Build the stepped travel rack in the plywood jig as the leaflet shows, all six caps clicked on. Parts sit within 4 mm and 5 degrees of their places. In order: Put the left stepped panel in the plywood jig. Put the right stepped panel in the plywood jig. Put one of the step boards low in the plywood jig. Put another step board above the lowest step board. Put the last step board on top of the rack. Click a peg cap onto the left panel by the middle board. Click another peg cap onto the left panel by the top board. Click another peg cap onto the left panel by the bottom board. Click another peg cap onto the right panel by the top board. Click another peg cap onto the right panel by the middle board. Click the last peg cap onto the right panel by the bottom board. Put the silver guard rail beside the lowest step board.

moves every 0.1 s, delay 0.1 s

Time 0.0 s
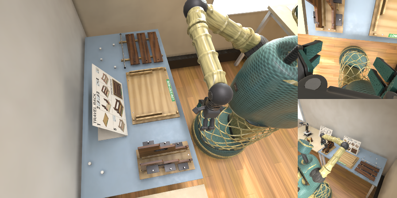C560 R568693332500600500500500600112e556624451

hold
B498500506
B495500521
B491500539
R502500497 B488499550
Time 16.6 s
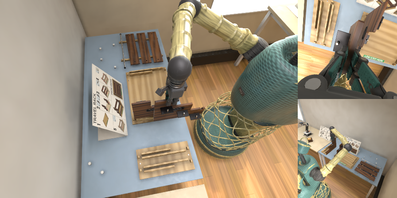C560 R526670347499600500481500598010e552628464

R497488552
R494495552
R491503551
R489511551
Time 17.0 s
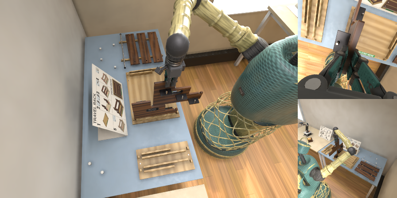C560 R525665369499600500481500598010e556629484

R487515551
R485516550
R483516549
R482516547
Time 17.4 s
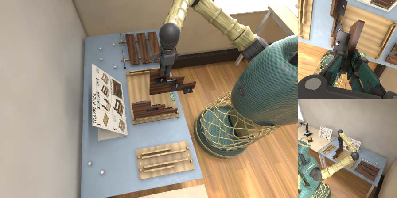C560 R519672391499600500481500598010e561635503

R480516547
R478516546
R476516545e509521527
R474515544
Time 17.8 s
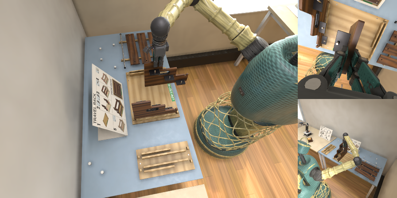C560 R510679412500600500481500598010e566643517

R472516543
R471515541
R470515541
R469516540
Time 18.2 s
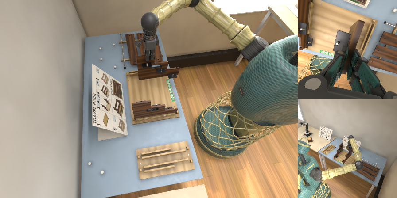C560 R498687431500600500481500598010e569650526

R468516539
R468515536
R469514532
R476510525
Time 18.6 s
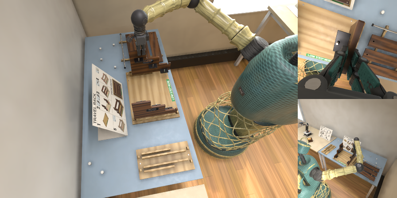C560 R484694448500600500481500598010e571655530

R483506516
R492502507
hold
hold
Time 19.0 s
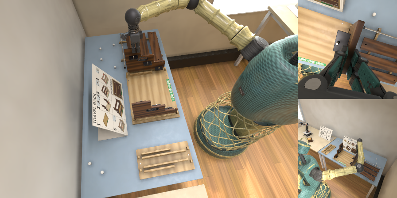C560 R476698456500600500481500598010e570657530

hold
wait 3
R501497498
hold
hold
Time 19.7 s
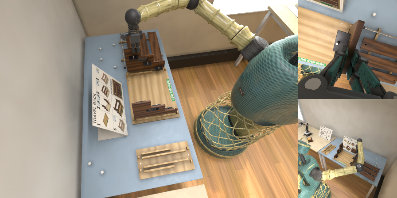C560 R477698456500600500481500598010e570657530

hold
R501504499
R502509499e498508501
R502512499e499508502
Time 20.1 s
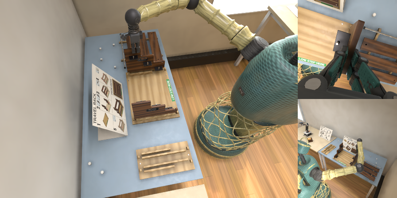C560 R477699455500600500481500598010e570657530

R501511499500500499500
R501510499
R501510499
R500510499
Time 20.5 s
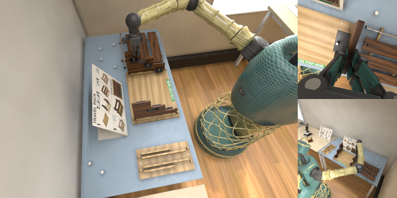C560 R477704455501600500481500598010e570660531

R500509499
R500504499
hold
hold
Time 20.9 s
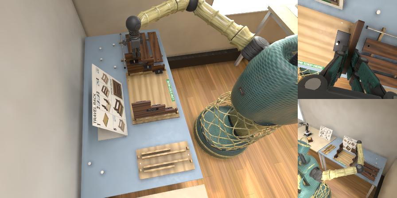C560 R477708455500600500481500598010e570661531

R500499500
hold
hold
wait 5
R500498499500500500520
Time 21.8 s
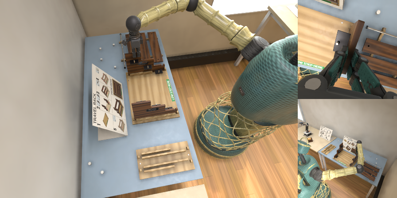C560 R477708455500600500481500598010e570661531

R500499499
hold
hold
R501500500
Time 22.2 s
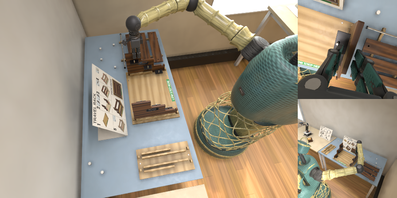C560 R477708455501600500481500598031e570661531

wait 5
R500500500
hold
hold
hold
Re501493499
Re504481498
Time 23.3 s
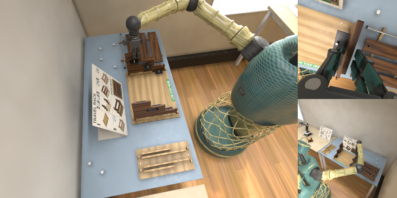C560 R477708456501600500481500598031e570662531

Re505474496
R501498498e505471494
Re505471493
Re505473493
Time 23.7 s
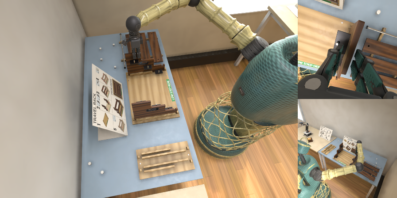C560 R477708455501600500481500598031e571652530

Re505473492
Re505472490
Re505471488
Re506471487
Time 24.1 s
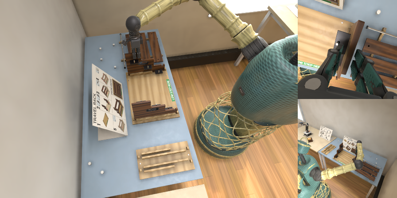C560 R477708456501600500481500598031e574640526

Re506471486
Re505471484
R500499499e505471482
R500499499501500501500e505472480
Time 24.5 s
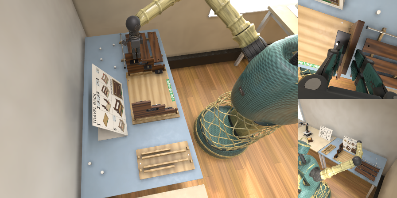C560 R477708456501600500481500598031e576628520

Re505472479
Re505472477
R500498499e504473475
Re504475474
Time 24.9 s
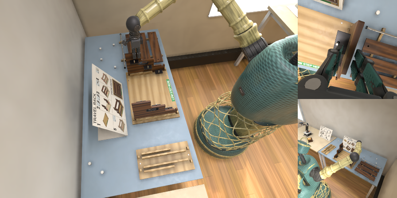C560 R477708456500600501481499598031e578616511

Re504476473
Re502484480
hold
hold
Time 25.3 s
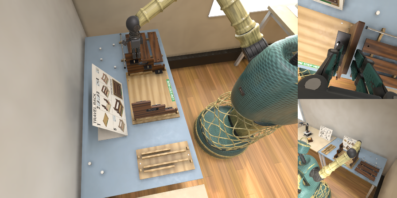C560 R477708455500600501481499598031e580606501

hold
R500497500
R500490499e500491499
R501482499e500482499
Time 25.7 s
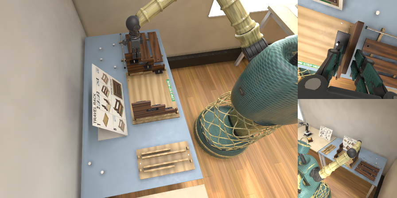C560 R477707456500600501481499598031e580606501

R501476499e500477500
R501474499e501478501
R500476500e501479500
R500480500e500480500
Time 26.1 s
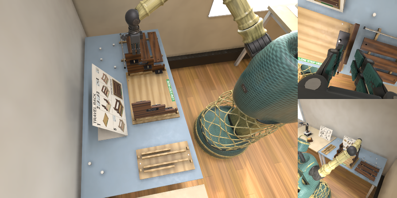C560 R477697455500600501481499598031e580597501

R500480500e499480500
R500480499e499480500
R501485499e498481499
Re498490499
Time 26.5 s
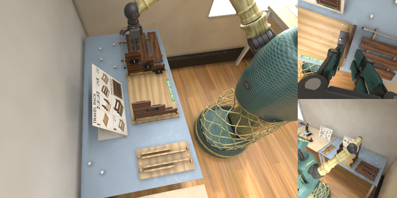C560 R477688455500600501481499598031e580589501

hold
hold
hold
hold
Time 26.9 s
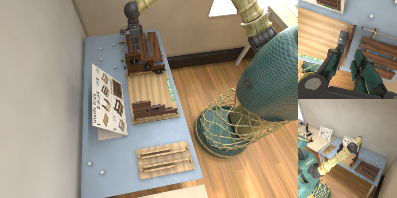C560 R477688456500600501481499598031e580586500

B500500498
B497500488
B492500470
R503498503 B489500456
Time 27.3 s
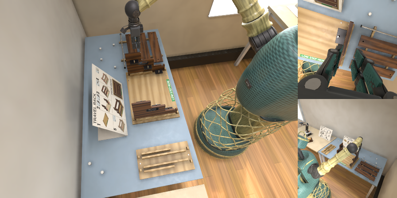C560 R479688461500600501484499599031e582586502

R503497504 B488501450
B489500454
B492500469
R499500496 B496500486
